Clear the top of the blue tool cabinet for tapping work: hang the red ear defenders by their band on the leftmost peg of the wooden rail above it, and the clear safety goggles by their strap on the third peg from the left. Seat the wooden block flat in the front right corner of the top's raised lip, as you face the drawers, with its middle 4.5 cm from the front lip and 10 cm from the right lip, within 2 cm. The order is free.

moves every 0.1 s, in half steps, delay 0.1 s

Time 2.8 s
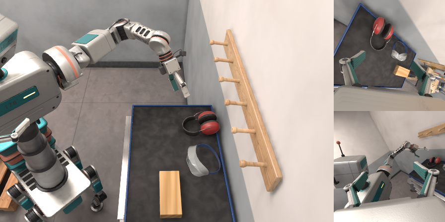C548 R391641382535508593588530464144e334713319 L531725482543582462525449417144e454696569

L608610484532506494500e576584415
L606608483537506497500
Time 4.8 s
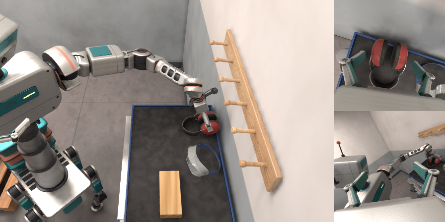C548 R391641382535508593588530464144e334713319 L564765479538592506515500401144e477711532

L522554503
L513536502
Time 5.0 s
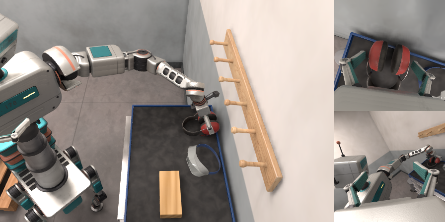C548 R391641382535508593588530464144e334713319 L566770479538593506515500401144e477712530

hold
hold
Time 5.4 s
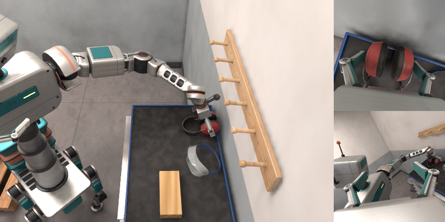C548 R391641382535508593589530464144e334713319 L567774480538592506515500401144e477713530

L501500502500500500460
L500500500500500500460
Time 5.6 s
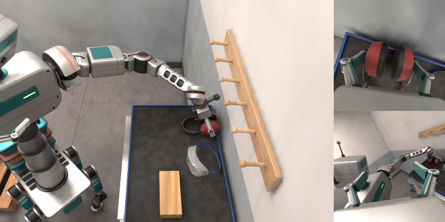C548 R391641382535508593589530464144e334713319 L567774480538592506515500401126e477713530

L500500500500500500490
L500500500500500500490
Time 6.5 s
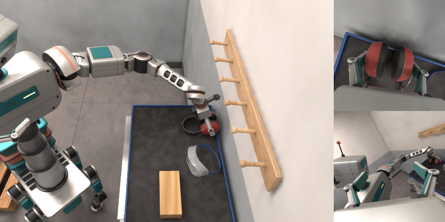C548 R391641382535508593589530464144e334713319 L567774480538592506515500401125e477713530

L499448498489498499500
L497446499479498500500
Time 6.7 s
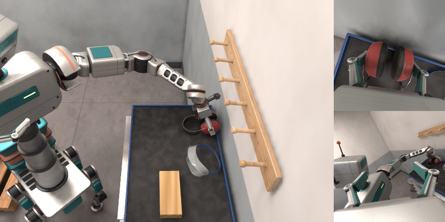C548 R391641382535508593589530464144e334713319 L567770480538592505515499401125e477712530

L491454499465496501500
L485464500456496501500
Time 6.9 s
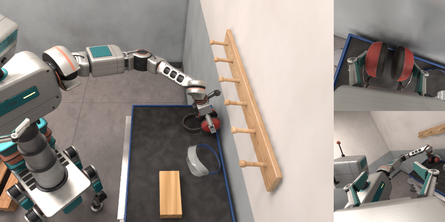C548 R391641382535508593589530464144e334713319 L567766479538593498516491402125e476711533

L475470502450494501500
L467470502448492500500
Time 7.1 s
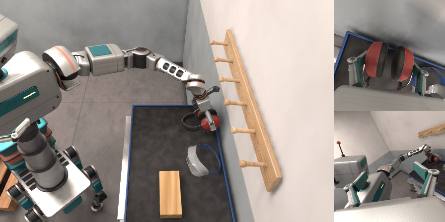C548 R391641382535508593589530464144e334713319 L565764480538592487518479404125e474711539

L459470505446490501500
L452468507446488501500
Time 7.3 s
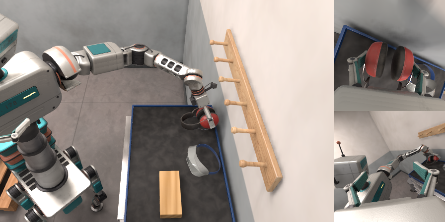C548 R391641382535508593589530464144e334713319 L563762480539589476520466408125e471710547

L444466509446486502500
L438464509447484504500
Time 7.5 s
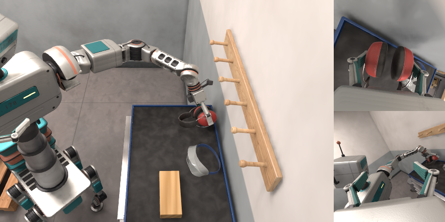C548 R391641382535508593589530464144e334713319 L559760480540585465523453415125e466709555

L432464511447482504500
L426462513447480506500
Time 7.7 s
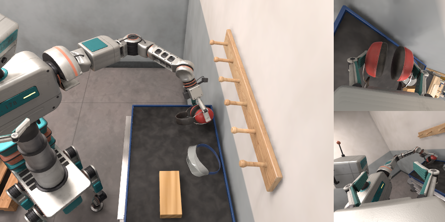C548 R391641382535508593589530464144e334713319 L554757481541579455527442423125e461705562

L423462516449478506500
L420460519450478508500
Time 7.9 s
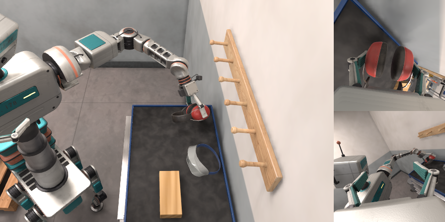C548 R391641382535508593589530464144e334713319 L548755482543573447532433433125e454699569

L421460521452476507500
L419460524452474509500
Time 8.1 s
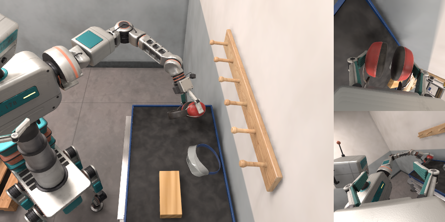C548 R391641382535508593589530464144e334713319 L542752483546567441537425444125e448694575

L422458525453472511500
L422456525453472511500
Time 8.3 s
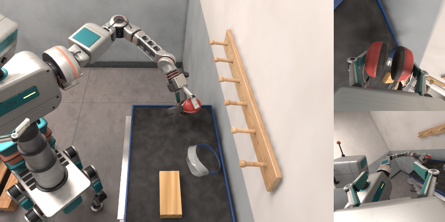C548 R391641382535508593589530464144e334713319 L536749485549560437542420457125e441689579

L424454526455472510500
L428454525456470512500
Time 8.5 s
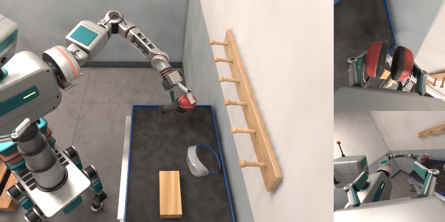C548 R391641382535508593589530464144e334713319 L530745487552553434547417471125e434686583

L433452526456470512500
L437452526458468513500
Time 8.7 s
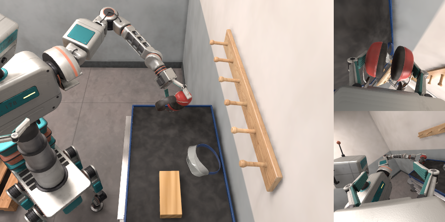C548 R391641382535508593589530464144e334713319 L525742489557547432552416485125e427683585

L443450526458468513500
L450448527460468513500
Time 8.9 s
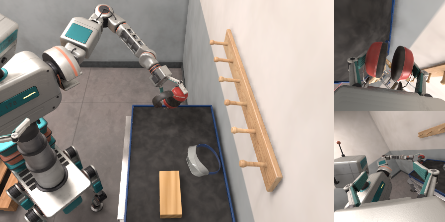C548 R391641382535508593589530464144e334713319 L520738492561541432555417499125e421680587

L458446526460468513500
L465446528460466513500
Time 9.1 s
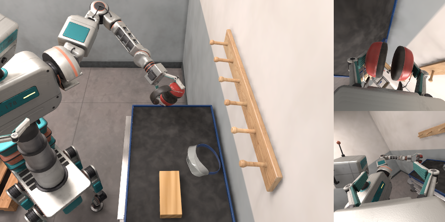C548 R391641382535508593589530464144e334713319 L517734494566536434557419513125e416676588

L474446529461466515500
L482446529461466515500
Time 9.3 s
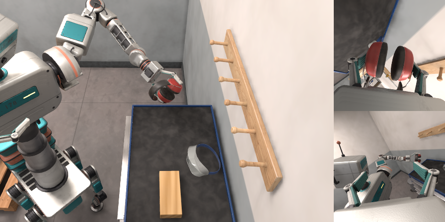C548 R391641382535508593589530464144e334713319 L514730496571532437558423527125e411672588

L490444528462466514500
L498444528462464514500
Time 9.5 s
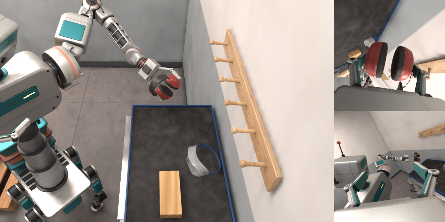C548 R391641382535508593589530464144e334713319 L513725498575528440558429540125e408669587

L507444527462464512500
L515444527462464512500
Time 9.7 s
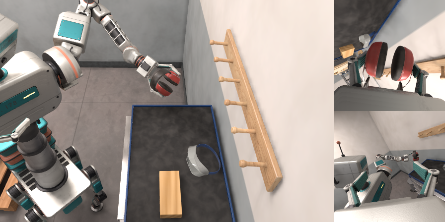C548 R391641382535508593589530464144e334713319 L513721500580525445556436552125e406666586

L523444526464464512500
L532444528464462513500
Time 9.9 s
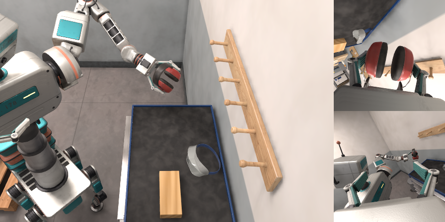C548 R391641382535508593589530464144e334713319 L515717502584522450553444564125e405663585

L540444527464462513500
L546444525464462512500
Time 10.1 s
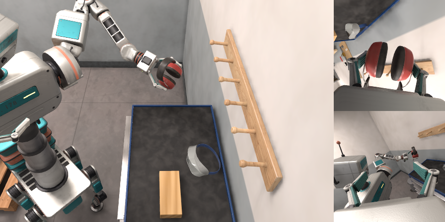C548 R391641382535508593589530464144e334713319 L518712504588521457548452574125e406659583

L554444525464462512500
L562446522466460511500
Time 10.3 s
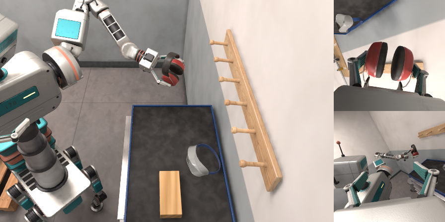C548 R391641382535508593588530464144e334713319 L522708506591520464541462583125e407656581

L570448522466460511500
L573450519466460511500
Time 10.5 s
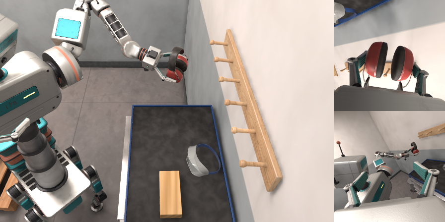C548 R391641382535508593588530464144e334713319 L527704508594520472533471590125e411653578

L577454517466458511500
L577458517468458510500
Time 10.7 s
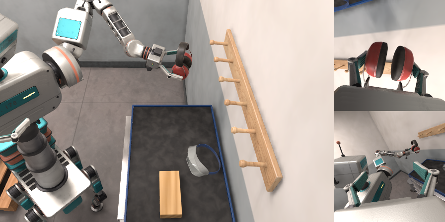C548 R391641382535508593588530464144e334713319 L533700510596521481524480595125e415650575

L572466515470458512500
L562474510475462512500e560476451
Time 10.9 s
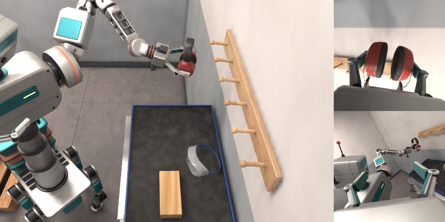C548 R391641382535508593588530464144e334713319 L539697511597523490513489599125e420647570

L546482506478468511500e547480458
L530490503484476509500e535484466
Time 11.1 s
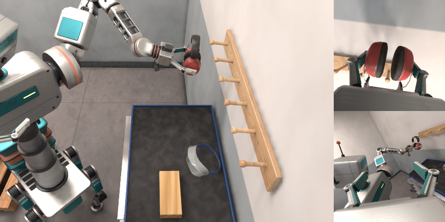C548 R391641382535508593588530464144e334713319 L543696512597526498504496600125e424645567

Le520490477
hold
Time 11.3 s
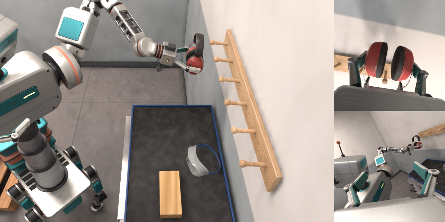C548 R391641382535508593588530464144e334713319 L545695512596528502498499600125e426644565

L503498501
hold
